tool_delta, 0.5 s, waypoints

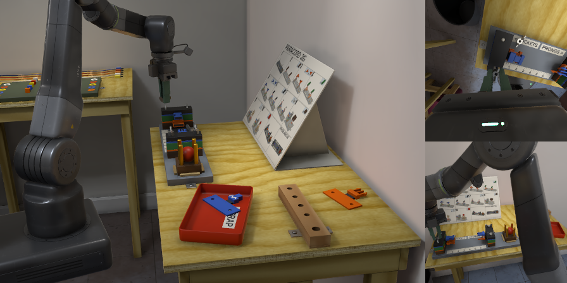R -164 455 1585, 0 100 -1, 48 -1 -88, 14. Base. Camera 1395, -1 36 93, 100 2 0

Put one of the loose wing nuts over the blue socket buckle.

R502497505501500493486 B500500500
